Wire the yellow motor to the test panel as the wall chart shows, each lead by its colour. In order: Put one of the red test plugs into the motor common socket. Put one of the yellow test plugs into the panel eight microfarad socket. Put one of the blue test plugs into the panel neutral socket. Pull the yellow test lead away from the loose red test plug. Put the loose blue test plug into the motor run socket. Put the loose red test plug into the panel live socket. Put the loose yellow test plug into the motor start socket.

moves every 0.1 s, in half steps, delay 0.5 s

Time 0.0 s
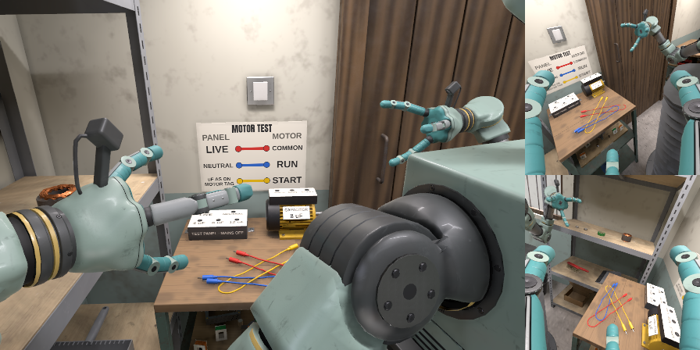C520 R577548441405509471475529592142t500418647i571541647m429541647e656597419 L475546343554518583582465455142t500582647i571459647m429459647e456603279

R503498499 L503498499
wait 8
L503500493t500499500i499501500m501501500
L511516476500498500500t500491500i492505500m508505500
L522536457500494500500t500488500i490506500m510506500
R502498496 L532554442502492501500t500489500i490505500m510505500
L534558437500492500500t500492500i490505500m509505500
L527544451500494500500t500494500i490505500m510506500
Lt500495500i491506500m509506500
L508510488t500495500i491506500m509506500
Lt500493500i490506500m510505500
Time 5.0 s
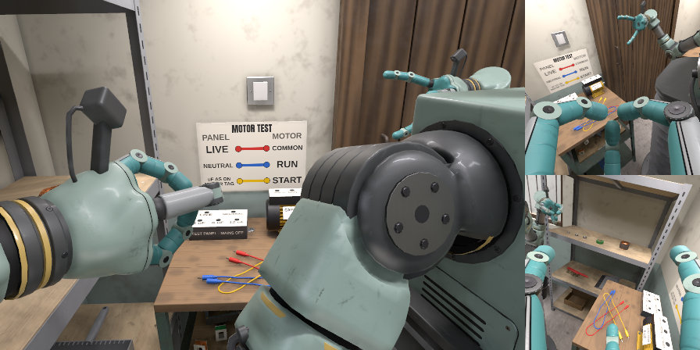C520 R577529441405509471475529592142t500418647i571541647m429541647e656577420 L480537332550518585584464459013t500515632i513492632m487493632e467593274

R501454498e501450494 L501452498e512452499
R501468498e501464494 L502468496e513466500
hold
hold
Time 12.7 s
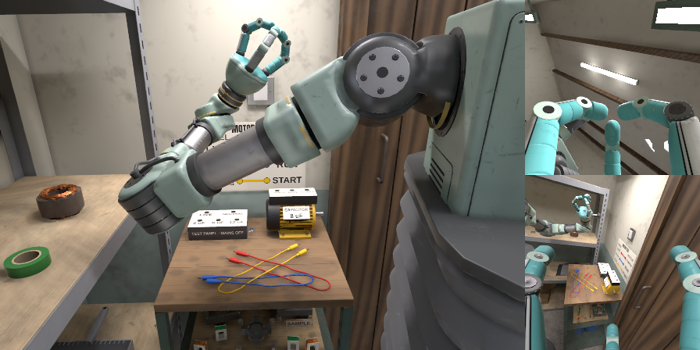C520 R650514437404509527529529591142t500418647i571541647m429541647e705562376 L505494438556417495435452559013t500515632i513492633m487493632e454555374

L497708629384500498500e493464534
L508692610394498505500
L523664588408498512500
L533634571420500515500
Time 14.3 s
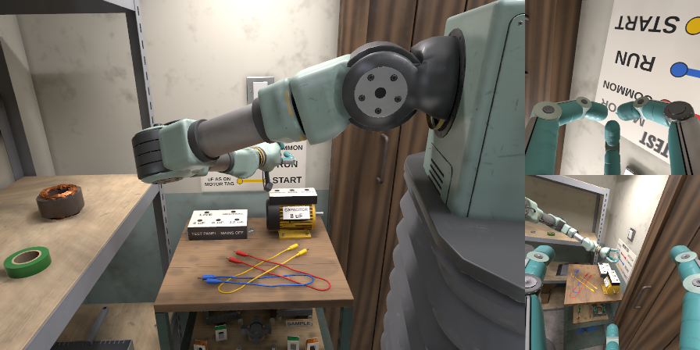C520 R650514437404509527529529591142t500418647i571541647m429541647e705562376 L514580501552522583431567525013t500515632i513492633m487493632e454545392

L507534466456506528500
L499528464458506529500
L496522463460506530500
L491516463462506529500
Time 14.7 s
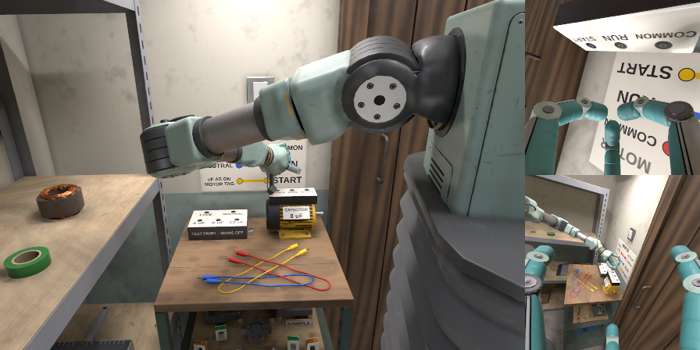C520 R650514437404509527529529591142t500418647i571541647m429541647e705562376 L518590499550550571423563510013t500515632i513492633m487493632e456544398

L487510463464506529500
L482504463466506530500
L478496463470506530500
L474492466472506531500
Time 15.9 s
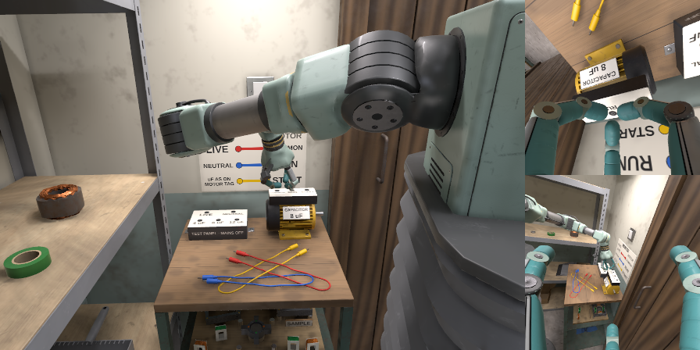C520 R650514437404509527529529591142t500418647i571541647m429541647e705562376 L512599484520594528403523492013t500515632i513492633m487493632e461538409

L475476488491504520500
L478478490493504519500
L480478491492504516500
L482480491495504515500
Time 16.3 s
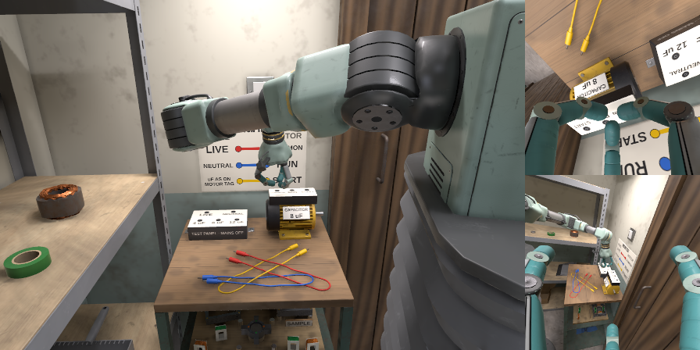C520 R650514437404509527529529591142t500418647i571541647m429541647e705562376 L506596480506598519400507494013t500515632i513492633m487493632e462536412

L486482493497502512500
L487486494498502510500
L491488496497502507500
L493490497
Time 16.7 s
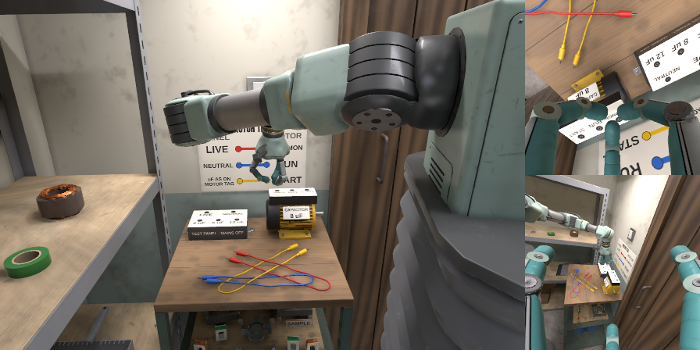C520 R650514437404509527529529591142t500418647i571541647m429541647e705562376 L502593479495599514400496497013t500515632i513492633m487493632e463534414

hold
hold
hold
L500498496
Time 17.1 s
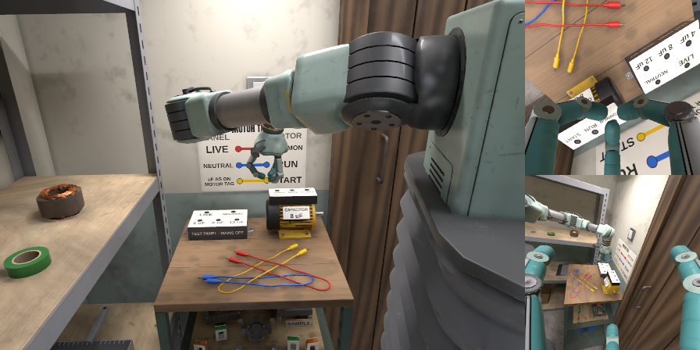C520 R650514437404509527529529591142t500418647i571541647m429541647e705562376 L499590478489599512401489498013t500515632i513492633m487493632e463533414

L500510487501508507500
L499524475501516512500
L495548458500524520500
L492568441500530524500
L488590426498536528500
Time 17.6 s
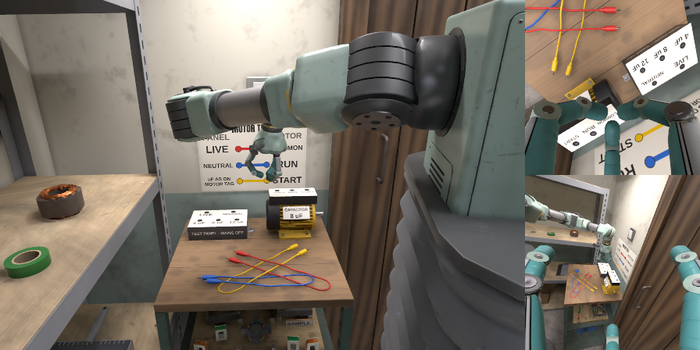C520 R650514437404509527529529591142t500418647i571541647m429541647e705562376 L499590478488599511401488499013t500515632i513492633m487493632e463533415

L486606418497538530500
L481618414497538530500
L479624417495536529500
L476620429494532526500
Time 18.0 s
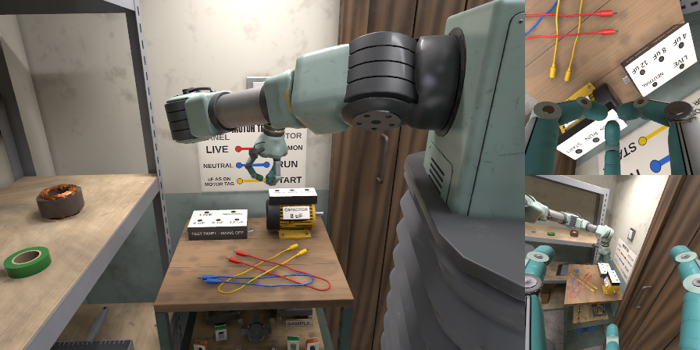C520 R650514437404509527529529591142t500418647i571541647m429541647e705562376 L498594474483598513402482507013t500515632i513492633m487493632e462534413

L475612444494526522500
L474596466498518514500
L476578480498510508500
L482552491
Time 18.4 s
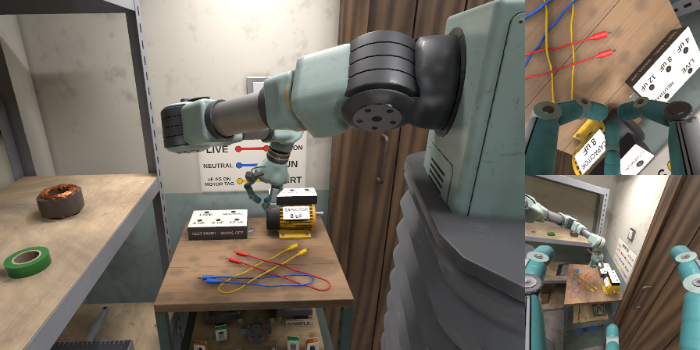C520 R650514437404509527529529591142t500418647i571541647m429541647e705562376 L495610463470594516409467525013t500515632i513492633m487493632e460540408

hold
hold
hold
hold
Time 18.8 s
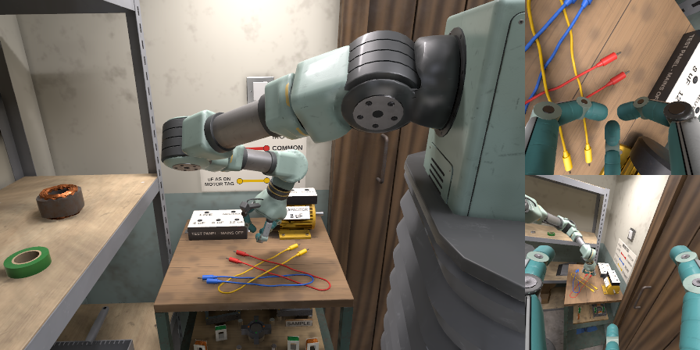C520 R650514437404509527529529591142t500418647i571541647m429541647e705562376 L491627455463591518417458538013t500515632i513492633m487493632e461547405

hold
hold
hold
L503496499
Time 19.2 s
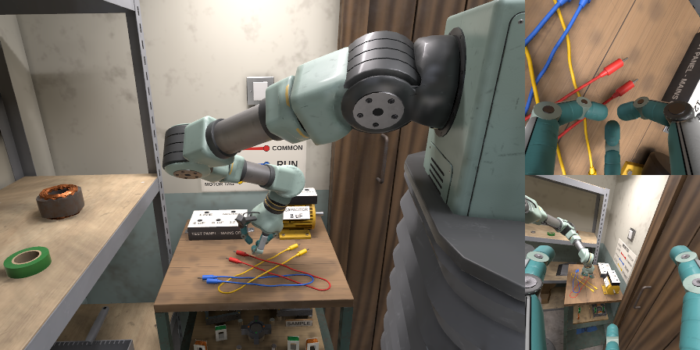C520 R650514437404509527529529591142t500418647i571541647m429541647e705562376 L489633455462591518418458539013t500515632i513492633m487493632e462548404

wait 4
L492514503500508500500
L484532506500514500500
L476548509500518500500
L475550510500516500500
L481542507500512500500
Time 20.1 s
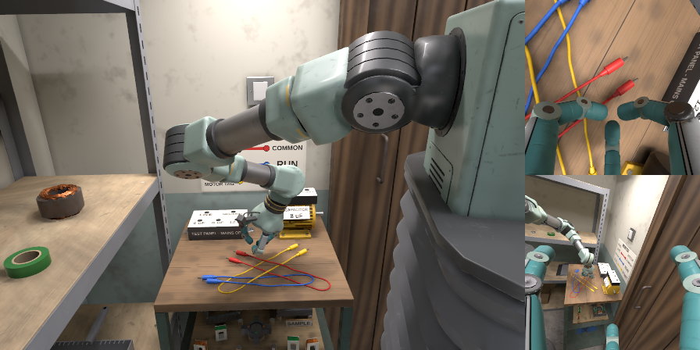C520 R650514437404509527529529591142t500418647i571541647m429541647e705562376 L489632455462591518418458539013t500515632i513492633m487493632e462548405

L489528504
L496514500
hold
hold
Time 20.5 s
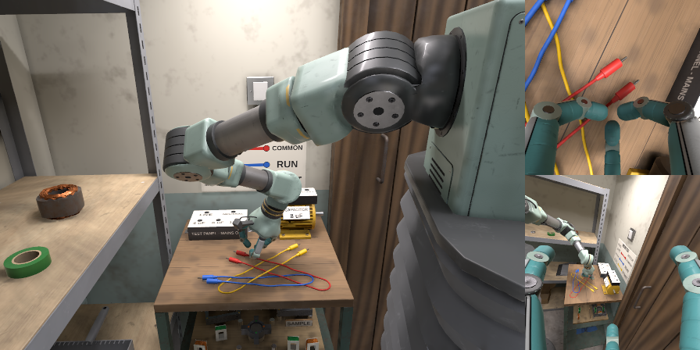C520 R650514437404509527529529591142t500418647i571541647m429541647e705562376 L487638456463591521421458545013t500515632i513492633m487493632e462550404

Lt500497501i497502500m503502500
L499502497t500496501i496503500m504502500
Lt500496501i496503500m504502500
Lt500497501i496503500m504502500
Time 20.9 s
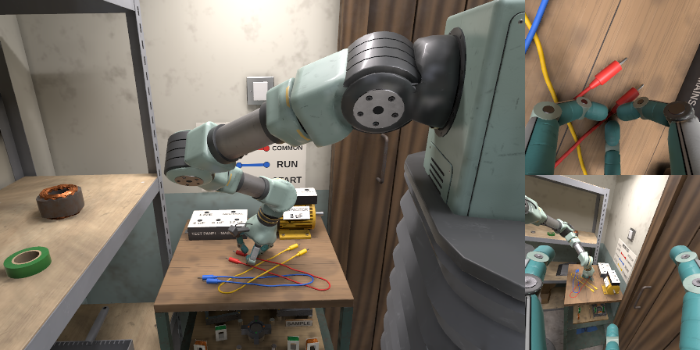C520 R650514437404509527529529591142t500418647i571541647m429541647e705562376 L485642457464591522423458547013t500514632i513492633m487493632e463551403

Lt500497501i495503500m504503500
Lt500496501i495502500m504503500
Lt500496501i495502500m504503500
Lt500495500i494503499m505503499
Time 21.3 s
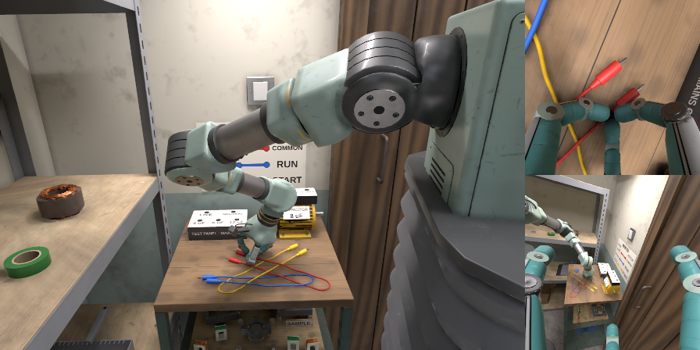C520 R650514437404509527529529591142t500418647i571541647m429541647e705562376 L485642457464591522423458547006t500510631i510494633m490494632e463551403

Lt500494499i493503498m506503498
Lt500493499m507504498
Lt500492494i489506491m511506491
L498498499t500484486i478512478m521512479
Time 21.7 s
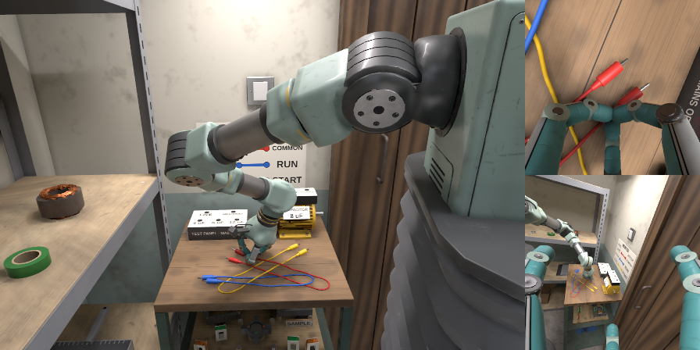C520 R650514437404509527529529591142t500418647i571541647m429541647e705562376 L485642457464591522423458547000t500507633i507496634m493496634e463551403

L499492497t500477478i470517464m529517465
L499480497t500475476i468518460m531518461
L499466497
L501450498
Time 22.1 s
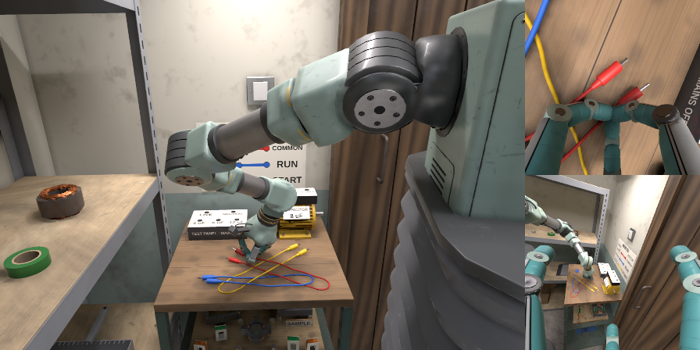C520 R650514437404509527529529591142t500418647i571541647m429541647e705562376 L485642457464591522423458547000t500505635i507496636m494496636e463551403

L499440497t500479479i471515467m528516468
L501450498t500482483i474513473m525514474
Lt500485487i478511480m521511481
Lt500487489i480510483m519510483
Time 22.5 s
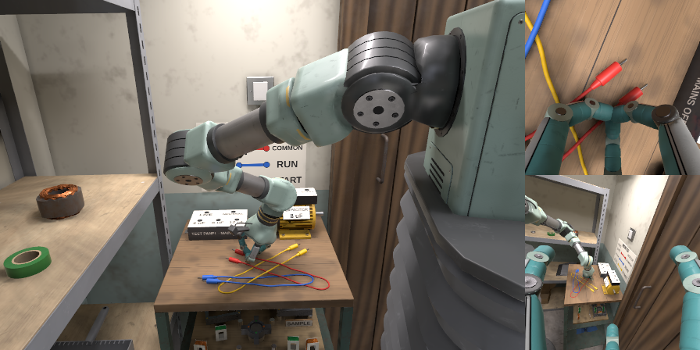C520 R650514437404509527529529591142t500418647i571541647m429541647e705562376 L485640457464591522423458547000t500505634i507498635m494497635e462550403

hold
hold
hold
L503480499508494497500
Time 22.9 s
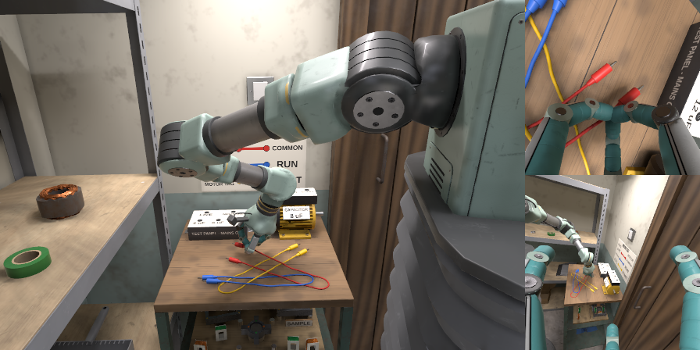C520 R650513437404509527529529591142t500418647i571541647m429541647e705562376 L485633457464591522423458547000t500505634i507498635m494497635e460546403

L502464501514486493500
L505446504522478486500
L506436510526470481500
L510428516533464476500
L514424522538460471500
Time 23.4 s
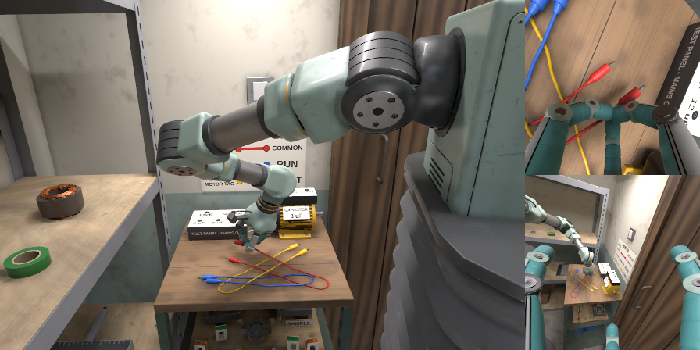C520 R650514437404509527529529591142t500418647i571541647m429541647e705562376 L485633457464591522423458547000t500505634i507498635m494497635e460545403

L515424525540456466500
L518426528541456464500
L519428531540454461500
L520430534538456461500
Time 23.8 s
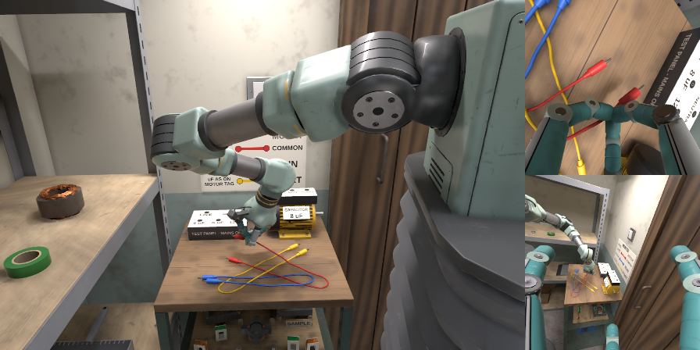C520 R650514437404509527529529591142t500418647i571541647m429541647e705562376 L486625458467590528415459534000t500505634i507498635m494497635e456540400

L521432536537456458500
L521434536537456455500
L522436537537458455500
L521438536536458453500
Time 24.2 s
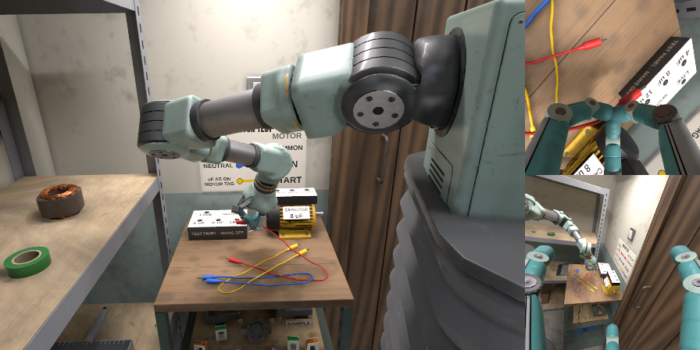C520 R650514437404509527529529591142t500418647i571541647m429541647e705562376 L488614463475588540405471506000t500505634i507498635m494497635e453534397

L521440539534460452500
L521442539533460449500
L523444540531462448500
L523448540530462446500
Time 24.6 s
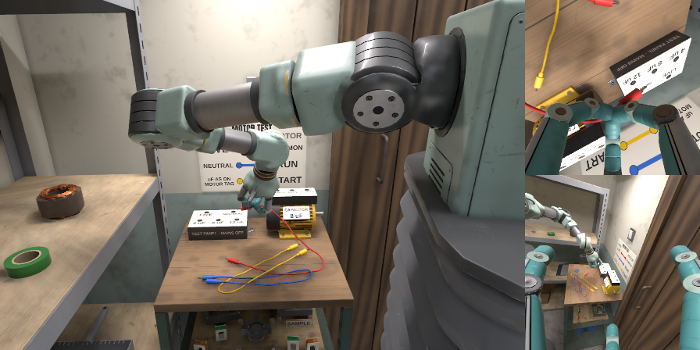C520 R650514437404509527529529591142t500418647i571541647m429541647e705562376 L491605468483585550402491482000t500505634i507498635m494497635e451530396

L523448540530464446500
L523452540528464445500
L522454542527466442500
L524456542525468441500
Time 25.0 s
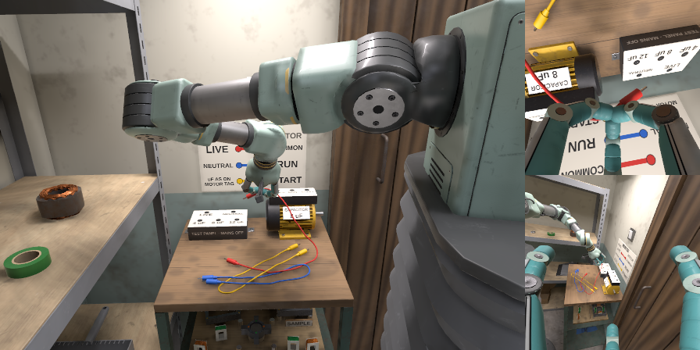C520 R650514437404509527529529591142t500418647i571541647m429541647e705562376 L495595475492577563411524460000t500505634i507498635m494497635e450526394

L524460542524470439500
L526466543524472439500e506518510
L526474543523472438500
L525486545522474440500
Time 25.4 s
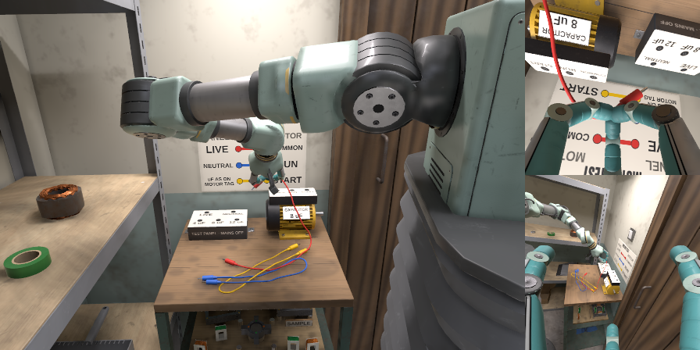C520 R650514437404509527529529591142t500418647i571541647m429541647e705562376 L499588482499568573432553450000t500505634i507498635m494497635e450526394

L524506542518480447500
L521528539514484456500
L516546527509490471500
L512554517
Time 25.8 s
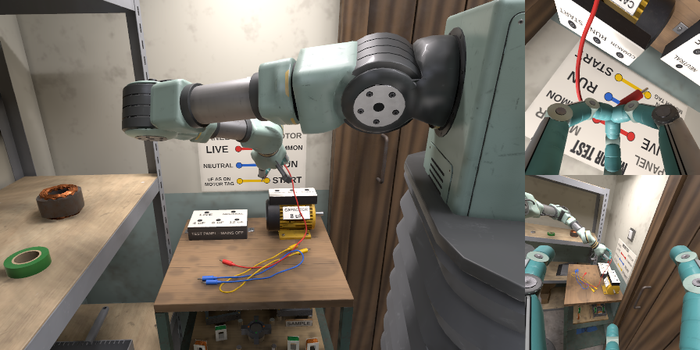C520 R650514437404509527529529591142t500418647i571541647m429541647e705562376 L503582489507557582461577449000t500505634i507498635m494497635e450528394

L506542507
L504526502
hold
L502502496
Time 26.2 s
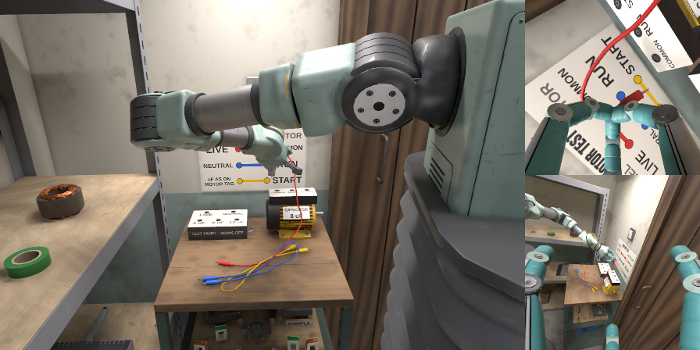C520 R650514437404509527529529591142t500418647i571541647m429541647e705562376 L507583496512547587490588454000t500505634i507498635m494497635e453536396

hold
hold
L499506497508496488500
L499514497512492479500
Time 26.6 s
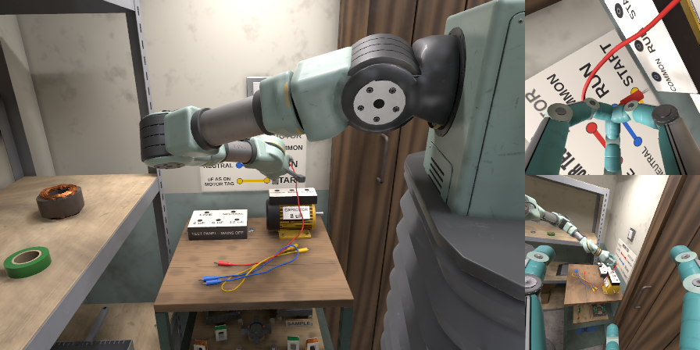C520 R650514437404509527529529591142t500418647i571541647m429541647e705562376 L508590498513545588494589455000t500505634i507498635m494497635e455541397

L499520497512492479500
L499520497509494486500
L499518497
L499516497
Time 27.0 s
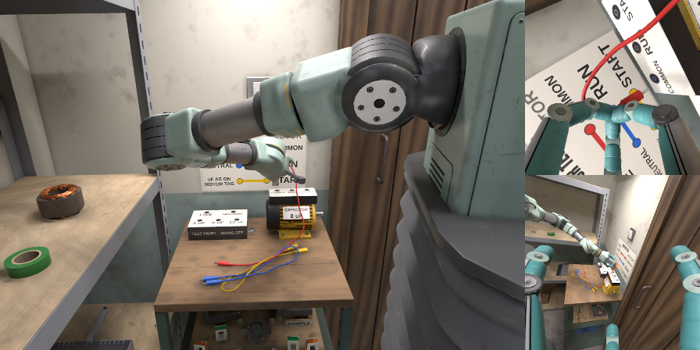C520 R650514437404509527529529591142t500418647i571541647m429541647e705562376 L508590498513545588494589455000t500505634i507498635m494497635e455541396

L502514496
hold
hold
hold
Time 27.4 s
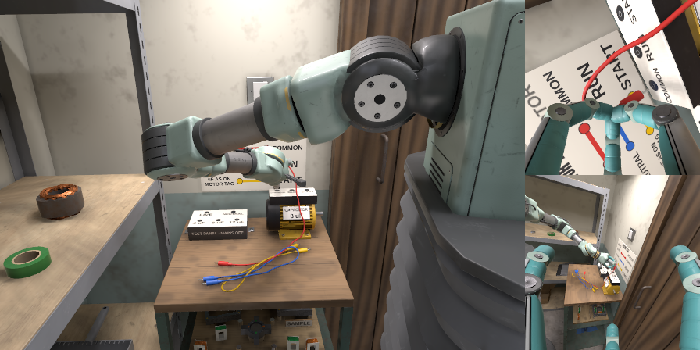C520 R650514437404509527529529591142t500418647i571541647m429541647e705562376 L508593498514539591505592460000t500505634i507498635m494497635e456547394

L499498497
hold
Lt500485487i478511480m520511481
L499498497496500500500t500482484i475513475m524513475
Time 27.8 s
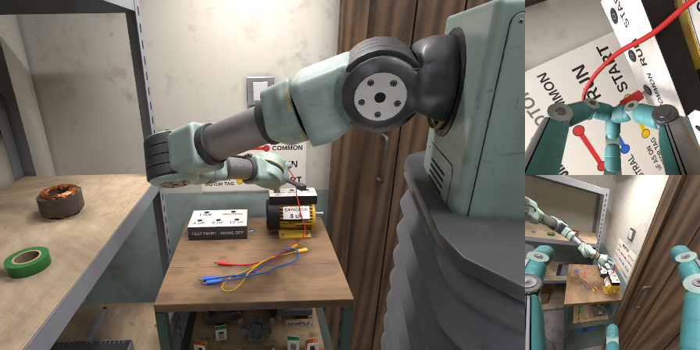C520 R650514437404509527529529591142t500418647i571541647m429541647e705562376 L508595498514539591505592460000t500505634i507498635m494497635e457549394

L501500498488500503500t500480481i472514470m526515471
L500500500476500504500t500478479i470515466m528516467
L500502500464500505500i471515467m528516468
L500500500458500505500t500482484i474513474m524514475
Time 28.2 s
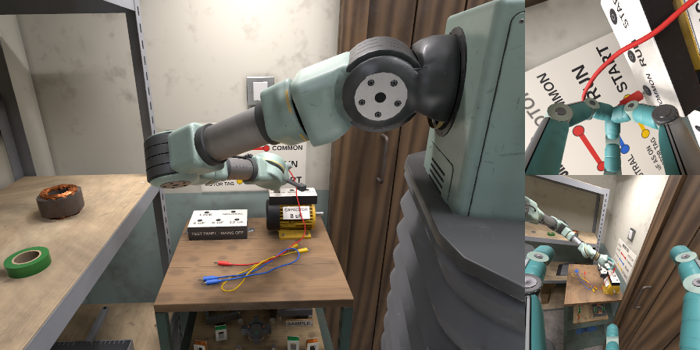C520 R650514437404509527529529591142t500418647i571541647m429541647e705562376 L508595498513539591505592460000t500505634i507498635m494497635e457548394

L500502500453500506500t500481482i472514471m526515472
L500502500451500506500t500479479i470516466m528516467
L502502501448500507500t500477476i469517462m530517463
L503502499448500507500t500476475i468517460m530517461
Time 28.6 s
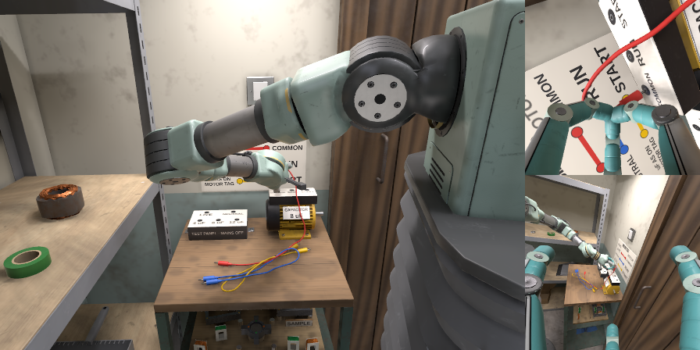C520 R650514437404509527529529591142t500418647i571541647m429541647e705562376 L508595498513543589504590456000t500505634i507498635m494497635e456547395

L504502500448500507500
L505506498458502505500
L504514497470502503500
L502522496
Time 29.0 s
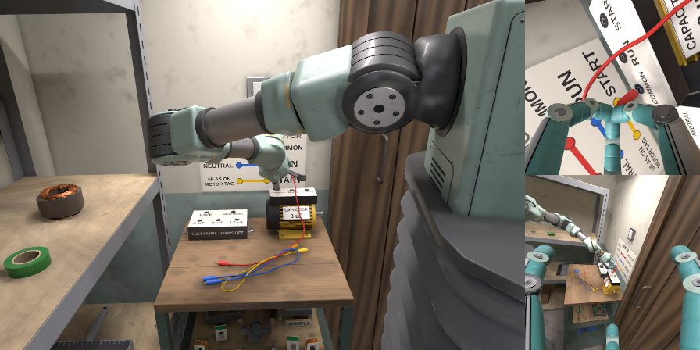C520 R650514437404509527529529591142t500418647i571541647m429541647e705562376 L507596498510565576501576435000t500505634i507498635m494497635e457539403

L500530496493500501500i468517461
L498534495
L498540495
L499536497
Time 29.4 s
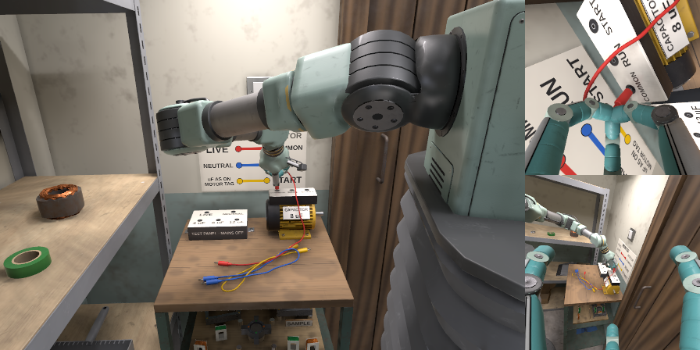C520 R650514437404509527529529591142t500418647i571541647m429541647e705562376 L507597499508581558499558419000t500504634i507497635m494497635e461538409

Lt500477476
Lm530518462
hold
hold
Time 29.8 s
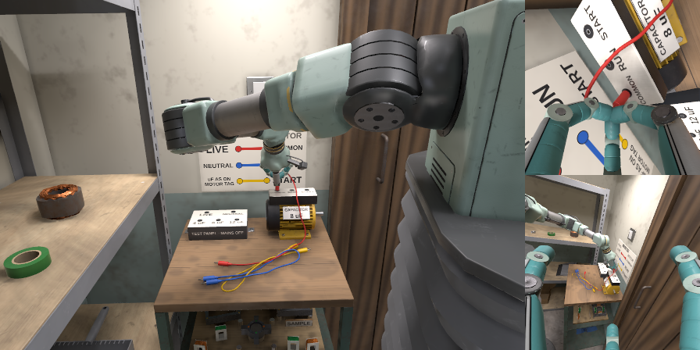C520 R650513436404509527529529591142t500418647i571541647m429541647e705562376 L508599498508584554498555416000t500504634i507497635m494496635e461538410

hold
L499520497t500479479i469517465m529518466
L499510497t500481481i471516469m527516470
L501500498t500483484i474515474m525515475
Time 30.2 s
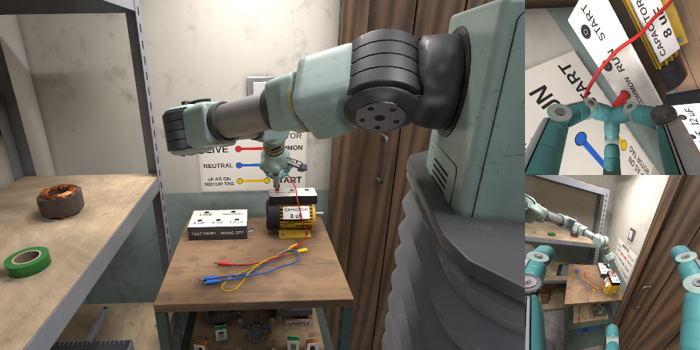C520 R651513436404509527529529591142t500418647i571541647m429541647e705562376 L508599498508583555498556417000t500503634i507496635m494496634e462539410

L501490498m524515475
L501486498m525515474
L499484497t500482483i473515472m525515473
Lt500481482m526515472
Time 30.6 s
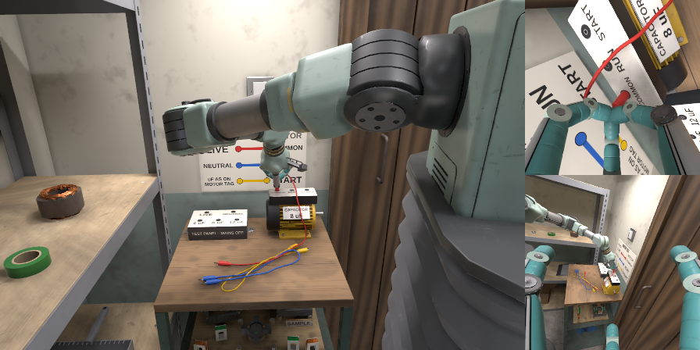C520 R650514436404509527529529591142t500418647i571541647m429541647e705562376 L508599498508583555498555417000t500503634i507496635m494496634e462539410

L501488498
L501490498t500487487i479510480m519511480
Lt500500495i493502492m505503492
Lt500509498i504496497m495497497
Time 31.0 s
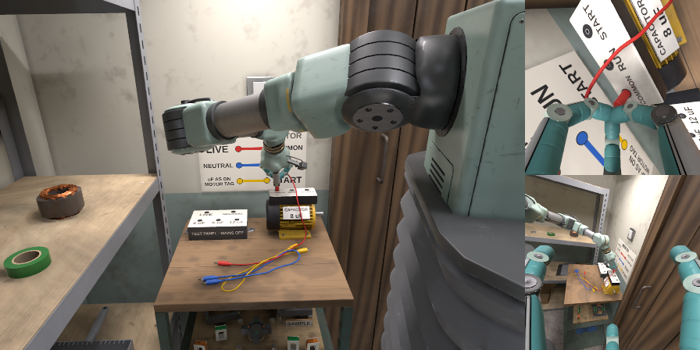C520 R650514437404509527529529591142t500418647i571541647m429541647e705562376 L508598498508584554498554416000t500504634i507497635m494496635e461538410

Lt500509499i506494498m493495498
Li507494500
Li504497501
Li502498501
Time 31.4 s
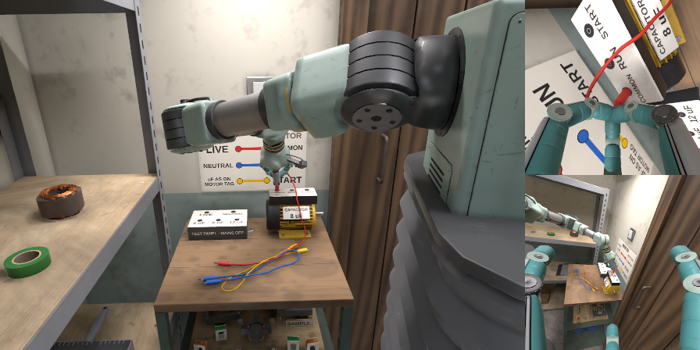C520 R650514437404509527529529591142t500418647i571541647m429541647e705562376 L508597498508584554498554416000t500506634i507498634m493497634e461538410

Lt500504500i505497501m497498500
L502496496t500505500i507496501m496498500
L502492492i507495501
L500484482i506496501
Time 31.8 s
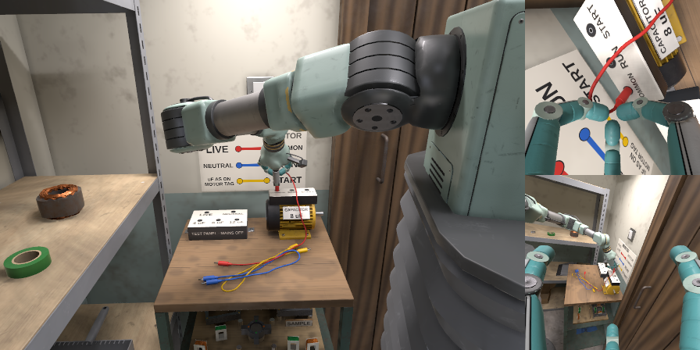C520 R650513437404509527529529591142t500418647i571541647m429541647e705562376 L508596498508584554498554416013t500515633i512493632m487493632e461537410

L497478474t500496500i498501500m503502500
L496472463
L496470452499498497500
L494476446497490492500i496502500
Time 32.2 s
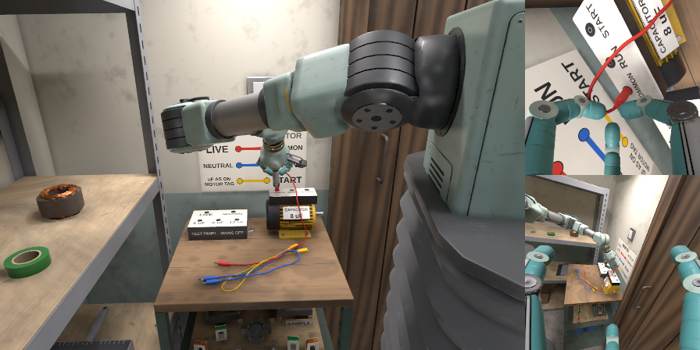C520 R650514437404509527529529591142t500418647i571541647m429541647e705562376 L508596498508584554498554416022t500519633i518490632m484491632e461537410

L495486445493478481500t500496497i494503496m506503496
L494498446490466473500t500499500i498501500m501500500
L497508450486456465500t500496498i495503497m506503497
L497514454485452462500t500502501i501500502m498499502
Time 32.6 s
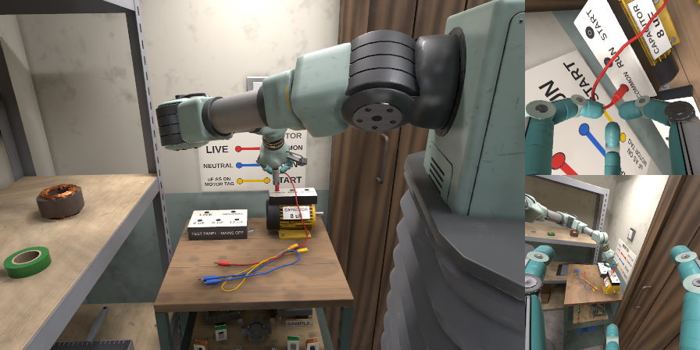C520 R650514437404509527529529591142t500418647i571541647m429541647e705562376 L507594495508584554499554416018t500516633i517490632m486492632e459535408

L496518456483448461500t500502501
L497522459481448460500
L496524461481446460500
L497526463480446462500
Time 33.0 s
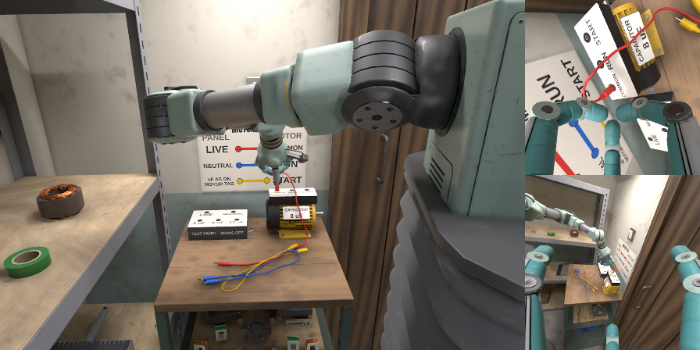C520 R650514437404509527529529591142t500418647i571541647m429541647e705562376 L506592486510585552517550415010t500513631i512493631m490494631e455531402

L499528464480446462500
L498530466479446464500
L497530468479446464500
L497530468477444465500
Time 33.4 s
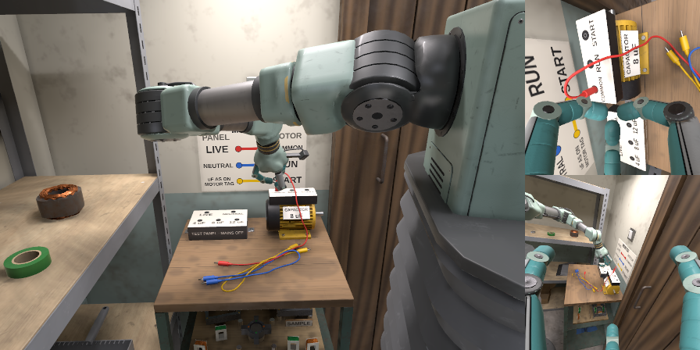C520 R650514437404509527529529591142t500418647i571541647m429541647e705562376 L506596480514587546548535420013t500515632i513493632m488493632e453529399

L499532469476444467500
L501532470476444467500
L501534470475444468500
L501536470475444468500
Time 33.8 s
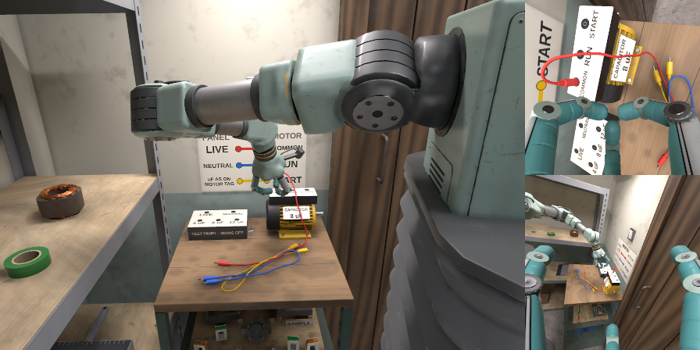C520 R650514437404509527529529591142t500418647i571541647m429541647e705562376 L505601475519589542574515435013t500515632i513493632m488493632e452528397

L501536470474444470500
L502538472474444470500
L502538472472446469500
L503540475472444471500
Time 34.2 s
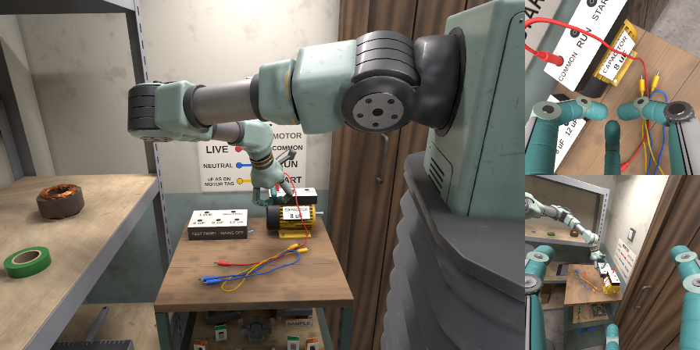C520 R650514437404509527529529591142t500418647i571541647m429541647e705562376 L505606470523590536591493459013t500515632i513493632m488493632e451528396

L503542475471444473500
L505546476471444473500e508520511
L506548478472446476500
L508548479473450478500
